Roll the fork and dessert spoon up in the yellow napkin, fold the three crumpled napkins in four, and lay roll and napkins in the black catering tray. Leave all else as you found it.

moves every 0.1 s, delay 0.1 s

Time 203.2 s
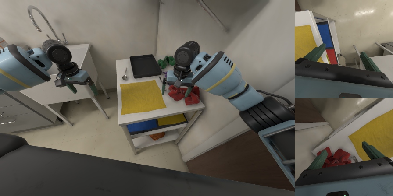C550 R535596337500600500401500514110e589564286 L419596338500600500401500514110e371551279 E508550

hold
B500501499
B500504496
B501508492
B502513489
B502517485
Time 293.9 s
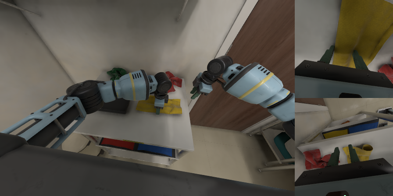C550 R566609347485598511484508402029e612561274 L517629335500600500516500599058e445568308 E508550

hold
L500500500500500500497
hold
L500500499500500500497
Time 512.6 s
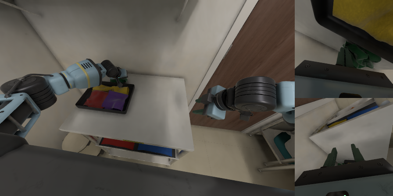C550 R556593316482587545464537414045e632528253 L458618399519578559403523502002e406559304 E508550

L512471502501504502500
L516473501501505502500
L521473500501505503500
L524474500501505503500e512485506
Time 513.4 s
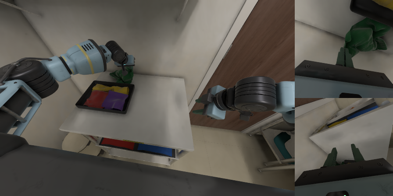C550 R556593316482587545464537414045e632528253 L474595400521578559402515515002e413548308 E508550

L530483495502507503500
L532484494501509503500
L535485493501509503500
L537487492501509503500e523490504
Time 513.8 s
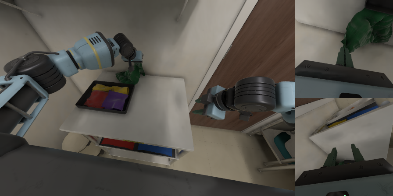C550 R556593316482587545464537414045e632528253 L488588398524578558404510526002e421545310 E508550

L536487491502509503500
L533487491502509503500
L529487491501509503500
L524487492501509503500
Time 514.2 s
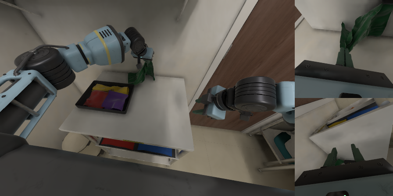C550 R556593316482587545464537414045e631528253 L503582394528578556408505539002e430541311 E508550

L517487491501509503500
L511486489501508503500
L508485485501508503500
L506485480501509504500
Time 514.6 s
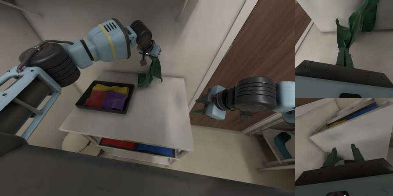C550 R556593316482587545464537414045e631528253 L511576390531579553414500551002e434538312 E508550

L504485475501509504500e487488498
L503484471501508504500e485485497
L502484467500508504500
L501484465500509504500
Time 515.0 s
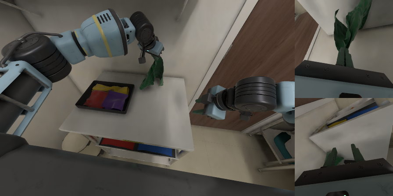C550 R556593316482587545464537414045e632528253 L513569379533579551421494561002e430533311 E508550

L499484464500509504500
L498483464500509503500
L498483465501508503500e486486495
L498483467501508504500
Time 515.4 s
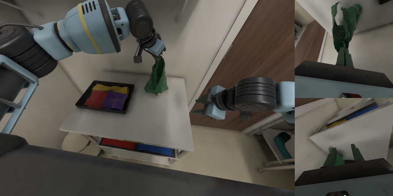C550 R556593316482587545464537414045e632528253 L513562363536581547431489571002e423528309 E508550

L497483469499509505500
L496483472498510505500
L495482473498510505500
L494481472498509505500
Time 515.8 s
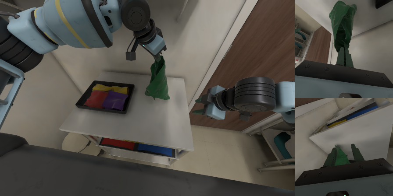C550 R556593316482587545464537414045e631528253 L511554350536583542442485580002e419523307 E508550

L493481473498509505500e495485494
L493481473498509505500
L492481473498509505500
L491480474498510505500
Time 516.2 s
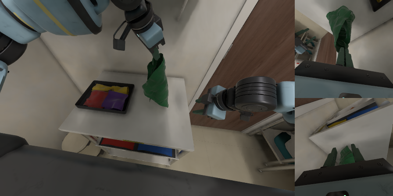C550 R556593316482587545464537414045e632528253 L508545337535587535454483587002e416516305 E508550

L490481475498510505500
L490480475498509505500
L490482478498508505500
L490484481498507504500
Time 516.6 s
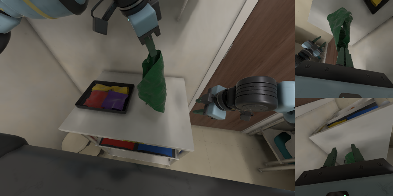C550 R556593316482587545464537414045e632528253 L504537326533590528468483593002e414512302 E508550

L492488486499506503500e496491495
L495491490499504502500
L498496495
hold
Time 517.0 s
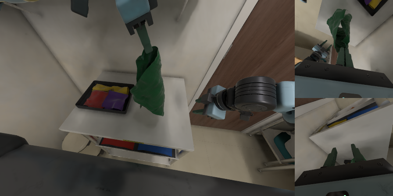C550 R556593316482587545464537414045e632528253 L501531320531592523477483596002e413509301 E508550

hold
L500500500
hold
hold
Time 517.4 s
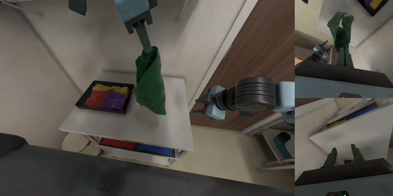C550 R556593316482587545464537414045e632528253 L501531319531592523478484596002e413509301 E508550

hold
hold
hold
hold
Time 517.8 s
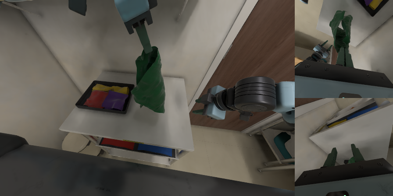C550 R556593316482587545464537414045e632528253 L501531319531592523478484596002e413509301 E508550

hold
hold
hold
hold
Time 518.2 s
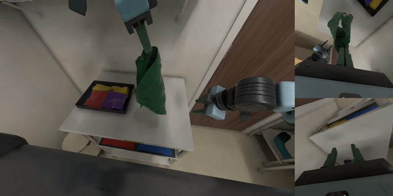C550 R556593316482587545464537414045e632528253 L501531319531592523478484596002e413509301 E508550

hold
hold
hold
hold
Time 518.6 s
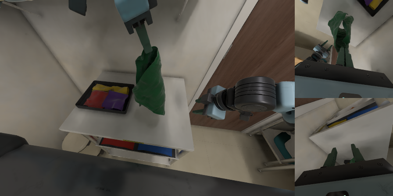C550 R556593316482587545464537414045e632528253 L501531319531592523478484596002e413509301 E508550

hold
hold
hold
hold
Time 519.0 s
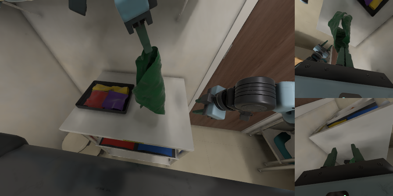C550 R556593316482587545464537414045e632528253 L501531319531592523478484596002e413509301 E508550

hold
hold
hold
hold
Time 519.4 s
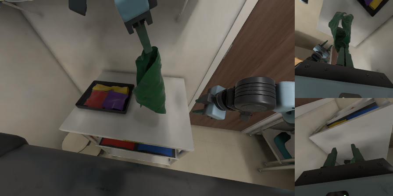C550 R556593316482587545464537414045e632528253 L501531319531592523478484596002e413509301 E508550

hold
hold
hold
hold
hold
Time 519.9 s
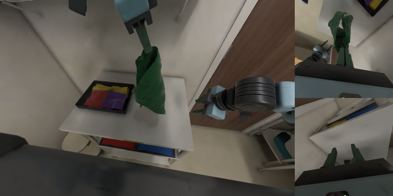C550 R556593316482587545464537414045e632528253 L501531319531592523478484596002e413509301 E508550

hold
hold
hold
hold
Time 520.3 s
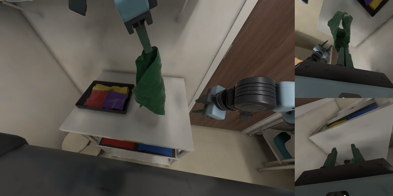C550 R556593316482587545464537414045e632528253 L501531319531592523478484596002e413509301 E508550

hold
hold
hold
hold
hold
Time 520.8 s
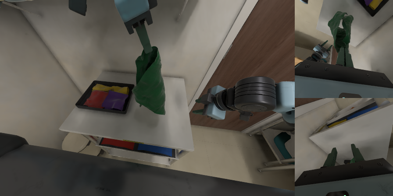C550 R556593316482587545464537414045e632528253 L501531319531592523478484596002e413509301 E508550

hold
hold
hold
hold
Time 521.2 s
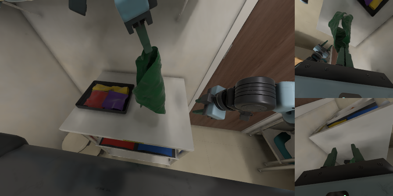C550 R556593316482587545464537414045e632528253 L501531319531592523478484596002e413509301 E508550

hold
R498500500500500502500 L500499500500499500500
R496500500501500504500 L499498500500498500500
R493501501502500506500 L499498499500497500500
R491501501503501508500 L499497499500495500500
R489501501503501511500 L498496499500494500500
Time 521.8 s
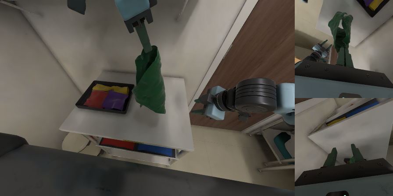C550 R554593316477586546462536415045e632530252 L500531319530592524475484595002e413508300 E508550

R488500501503500512500 L498495498500493500500
R487501501503500512500 L498495498500492500500
R487501501504501512500 L499496499500492500500
R487500501504501513500 L498496499500493500500
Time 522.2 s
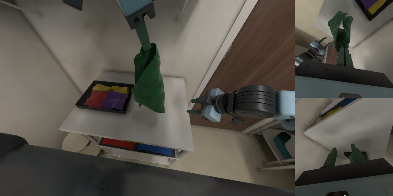C550 R549594317464579550455533417045e634535250 L500529319527592527465484592002e413506299 E508550

R488500501504501513500 L498495498500493500500
R488500500503501512500 L498495498500492500500
R488500500503500512500 L498495499500492500500
R488500501504500512500 L498495499500493500500
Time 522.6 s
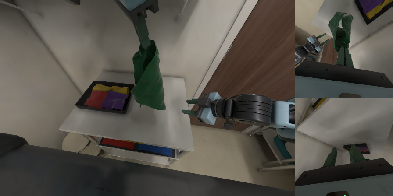C550 R543594317451568555448528419045e636541248 L499527318524592530454483587002e414503298 E508550

R488500502504501512497 L498496498500493500500
R488500501503501512500 L498496498500492500500
R488500501504500512500 L498495498500492500500
R488500501504500512500 L498495499500493500500
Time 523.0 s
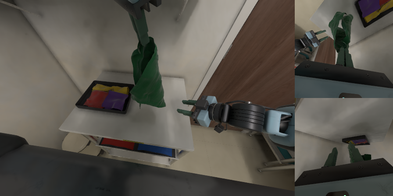C550 R538594318440555558443522421042e636548246 L498525317521592533445483582002e415501297 E508550

R489500500503501512500 L498496499500493500500e502492495
R488499500503501513500 L498496498500492500500
R488499500504500513500 L498495498500492500500
R488500501504500512500 L498495498500492500500
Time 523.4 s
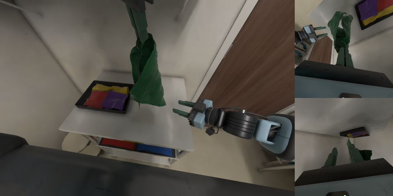C550 R533593318432539561439515422042e636559244 L497523316517592535436483575002e415498295 E508550

R489500501504501512500 L498495499500492500500
R489499501504501512500 L498495499500493500500
R489499500503500512500 L498496498500493500500
R490500500503500511500 L498496498500493500500
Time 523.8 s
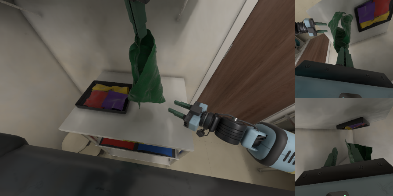C550 R528593318426522564436507423042e633573240 L496520316513592536428483567002e417495294 E508550

R491500500503501509500 L498496498500494500500e503499501
R493500500502501507500 L499497499500496500500
R496500501502500505500 L499499500500497500500
R498500500501500503500
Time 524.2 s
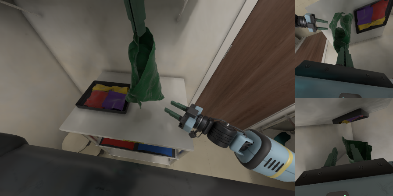C550 R524593319425509565435501424042e628585237 L495519315509592538422483561002e418495294 E508550

hold
hold
hold
hold
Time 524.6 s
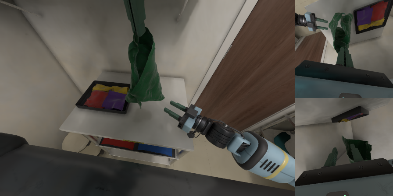C550 R524593319424507565435500424042e627588236 L495519315509592538421483559002e418495294 E508550

hold
hold
hold
hold
hold
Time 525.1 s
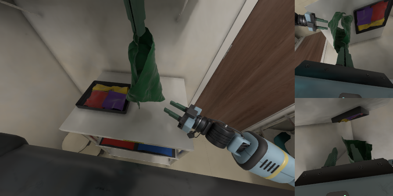C550 R524593318424507565435500424042e627588235 L495519315509592538421483559002e418495294 E508550

hold
hold
hold
hold
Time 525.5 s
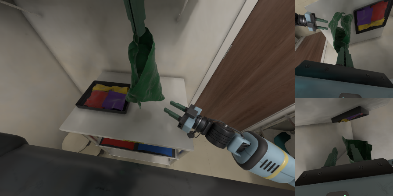C550 R524593319424507565435500424042e627588235 L495519315509592538421483559002e418495294 E508550

hold
hold
hold
R498501503501499500500
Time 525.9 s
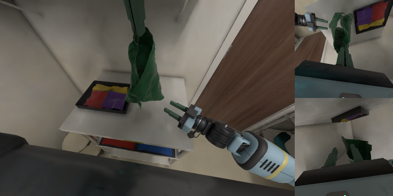C550 R524593319424507565435500424042e627588235 L495519315509592538421483559002e418495294 E508550

R496502506501498501497
R493504510501497502500
R491504512502496503500
R488504514502495503500
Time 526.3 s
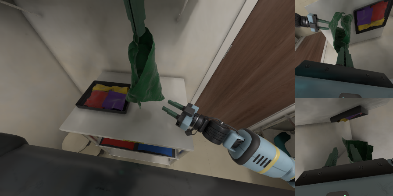C550 R521594322422504562438500422039e626588238 L495519315509592538421483559002e418495294 E508550

R486504515503494503497
R485502515503494504500
R485502514502495503500
R484501513
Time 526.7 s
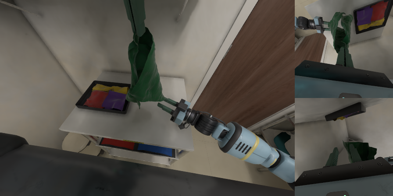C550 R515596328417497555445500417036e620591245 L495519315509592538421483559002e418495294 E508550

R483500512
R484500511500500500500
R485499510500500500497
R488500507
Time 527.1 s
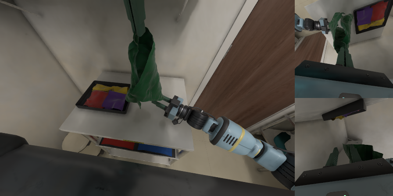C550 R508596333416497554446500416034e614592253 L495519315509592538421483559002e418495294 E508550

R492499504
hold
R499500500
hold
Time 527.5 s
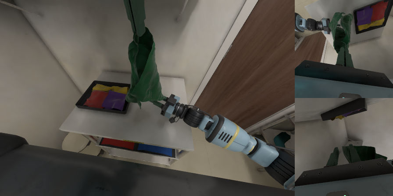C550 R505596335416497554446500416033e611592255 L495519315509592538421483559002e418495294 E508550

hold
hold
hold
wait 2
R500500500500500500492
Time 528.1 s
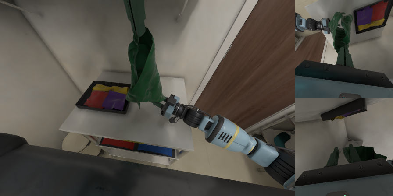C550 R505596335416497554446500416033e611592255 L495519315509592538421483559002e418495294 E508550

hold
hold
hold
R500500500500500500492
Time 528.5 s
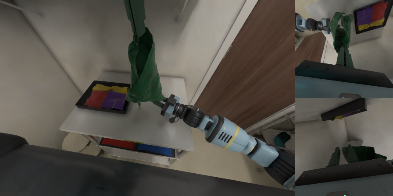C550 R505596335416497554446500416025e611592255 L495519315509592538421483559002e418495294 E508550

hold
R500500500500500500492
hold
R500500500500500500492
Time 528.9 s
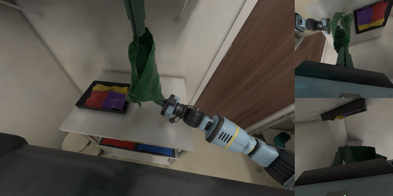C550 R505596335416497554446500416008e611592255 L495519315509592538421483559002e418495294 E508550

hold
hold
hold
hold
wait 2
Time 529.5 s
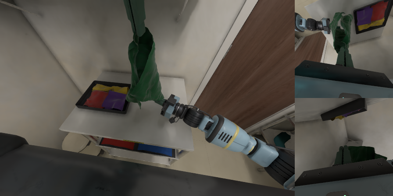C550 R505596335416497554446500416002e611592255 L495519315509592538421483559002e418495294 E508550

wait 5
R500499500
hold
hold
Re501498502
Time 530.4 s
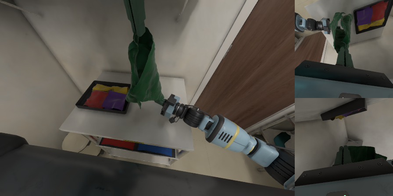C550 R505595335416497554446500416002e611592255 L495519315509592538421483559002e418495294 E508550

R502499500 L499500500
R505497499499501498500 L496502501500501498500
R508495496497502496500 L492504502501502497500
R511492494495502493500 L487506504502503495500
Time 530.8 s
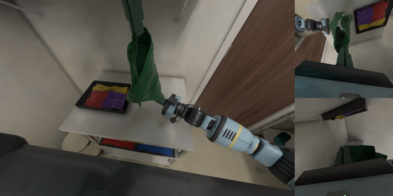C550 R506594334416499555445500416002e612591256 L494520316511592538422485560002e417495294 E508550

R514489493493502491500e520471503 L484507505502504494500
R517486493492503490500e522465503 L482509506502505493500
R517485491492503489500e521461503 L482511506502505493500
R517483491492503489500 L482511505503505492500
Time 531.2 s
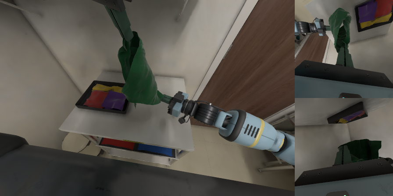C550 R513589331420516557442499419002e621579256 L487523318522589539425490565002e405501294 E508550

R516482491491503489500 L483512505503505492500
R514482492491503489500 L484512505502505492500
R511482493491503489500 L486512504502505492500
R508481493491504488500 L487512503502506492500
